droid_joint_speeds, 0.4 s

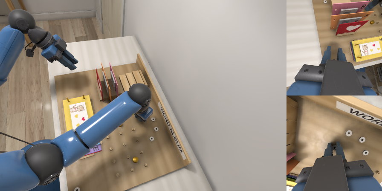R joints -21 35 67 2 -90 -9, 640 10 24, 18 10 -98, 50 -86 0, 16. L joints 27 -9 141 26 -105 -34, 415 282 124, 54 -20 -82, -34 -94 0, 24. Torso joints 622. Base. Camera 444 -284 692, 30 49 -82, 93 -34 14

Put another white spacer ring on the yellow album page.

[-0.15, -0.24, 0.66, -0.03, -0.41, 0.15, 1.00, 0.00, 0.00, 0.00, 0.00, 0.00, 0.00, 0.75, 0.000, 0.000, 0.000, 0.000]
